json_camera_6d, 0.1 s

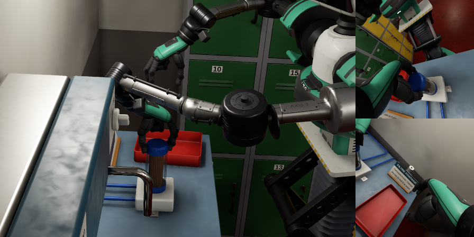R -36 -110 1643, -5 89 46, -98 5 -20, 62, tips 15 8 124, 24 86 126, 6 85 125, -10 40 66, -21 39 60. L -55 71 1410, -6 89 46, -90 15 -40, 50, tips 15 -15 124, 24 -80 125, 6 -80 125, -10 -40 63, -21 -39 57. Base. Camera 885, 5 -88 -46
{"right": {"position": [-0.036, -0.110, 1.643], "rotation": [0.204, 0.460, -0.864, -0.978, 0.050, -0.204], "gripper": 0.062, "thumb": [0.015, 0.008, 0.124], "index": [0.024, 0.086, 0.126], "middle": [0.006, 0.085, 0.125], "ring": [-0.010, 0.040, 0.066], "little": [-0.021, 0.039, 0.060]}, "left": {"position": [-0.055, 0.071, 1.410], "rotation": [0.426, 0.436, -0.793, -0.903, 0.149, -0.403], "gripper": 0.050, "thumb": [0.015, -0.015, 0.124], "index": [0.024, -0.080, 0.125], "middle": [0.006, -0.080, 0.125], "ring": [-0.010, -0.040, 0.063], "little": [-0.021, -0.039, 0.057]}, "base": [0.000, 0.000, 0.000]}

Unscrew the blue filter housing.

{"right": {"position": [-0.036, -0.110, 1.643], "rotation": [0.204, 0.460, -0.864, -0.978, 0.050, -0.204], "gripper": 0.063, "thumb": [0.015, 0.008, 0.124], "index": [0.024, 0.086, 0.126], "middle": [0.006, 0.085, 0.125], "ring": [-0.010, 0.040, 0.066], "little": [-0.021, 0.039, 0.060]}, "left": {"position": [-0.054, 0.071, 1.410], "rotation": [0.540, 0.412, -0.734, -0.840, 0.206, -0.503], "gripper": 0.034, "thumb": [0.020, -0.061, 0.107], "index": [0.022, -0.055, 0.120], "middle": [0.006, -0.055, 0.117], "ring": [-0.010, -0.040, 0.061], "little": [-0.020, -0.040, 0.055]}, "base": [0.000, 0.000, 0.000]}
